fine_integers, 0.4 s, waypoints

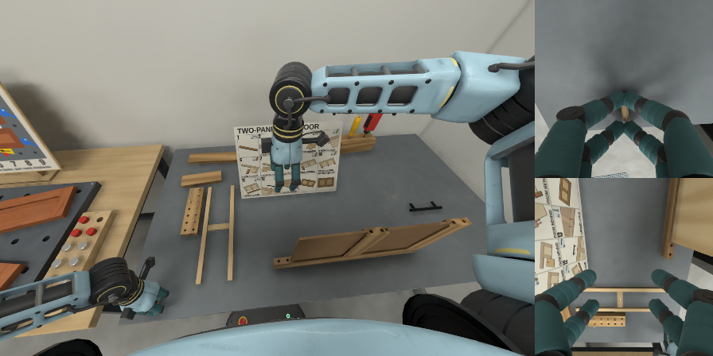R 417 -77 305, 0 0 -100, -100 -1 0, 56, tips 19 -36 131, 19 36 131, -19 36 131, -19 -36 131. L 200 317 18, -13 1 -99, -9 -100 0, 0, tips 18 5 130, 19 -5 130, -19 -6 131, -19 7 131. Base. Camera 128 -7 663, 62 -7 -78, -10 -99 0
41688,-7703,30493,-22368,22056,52,5583,1861,-3605,13127,1857,3598,13082,-1857,3600,13125,-1857,-3617,13136,20036,31709,1846,-31258,1474,2051,0,1845,534,13026,1857,-529,13039,-1857,-634,13129,-1857,671,13130,0,0,0

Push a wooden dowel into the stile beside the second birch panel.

41691,-7700,30492,-22357,22045,71,5625,1861,-3620,13128,1857,3557,13076,-1857,3599,13130,-1857,-3616,13133,19532,31631,1812,-31263,1473,2090,0,1845,476,13005,1857,-416,12990,-1857,-293,12921,-1857,320,12930,-6,-21,-1
